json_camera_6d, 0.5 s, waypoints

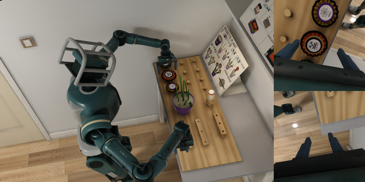R 231 312 1528, 10 64 76, 99 -17 1, 50. L 212 -144 2045, 14 75 64, -96 26 -10, 110. Base. Camera 1609, -10 -64 -76
{"right": {"position": [0.231, 0.312, 1.528], "rotation": [-0.139, -0.748, 0.649, 0.985, -0.172, 0.013], "gripper": 0.050}, "left": {"position": [0.212, -0.144, 2.045], "rotation": [0.248, 0.604, -0.757, -0.959, 0.263, -0.104], "gripper": 0.110}, "base": [0.000, 0.000, 0.000]}

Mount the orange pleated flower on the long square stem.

{"right": {"position": [0.231, 0.312, 1.528], "rotation": [-0.139, -0.748, 0.649, 0.985, -0.172, 0.012], "gripper": 0.050}, "left": {"position": [0.227, -0.135, 2.053], "rotation": [0.143, 0.619, -0.772, -0.981, 0.195, -0.026], "gripper": 0.110}, "base": [0.000, 0.000, 0.000]}
